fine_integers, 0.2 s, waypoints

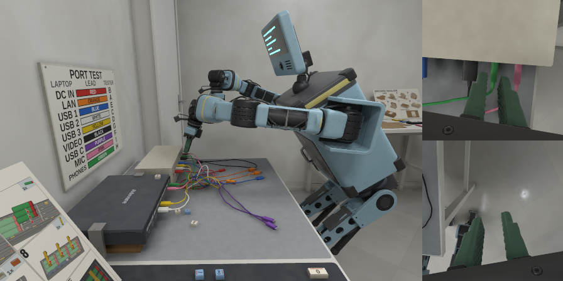R 511 -261 207, 3 2 -100, 35 -94 0, 23. L 656 -31 80, 33 -4 -94, -14 -99 0, 15. Base. Camera 513 1049 398, 2 -97 -25, -100 -2 -3
51147,-26069,20664,-30808,-5571,-517,2297,65599,-3070,7964,30704,-2105,5200,1497,0,0,0

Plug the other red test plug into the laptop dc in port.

51121,-26053,20730,-30816,-5571,-519,2297,63946,-2109,8164,29600,-6520,5019,1497,13,-4,-1
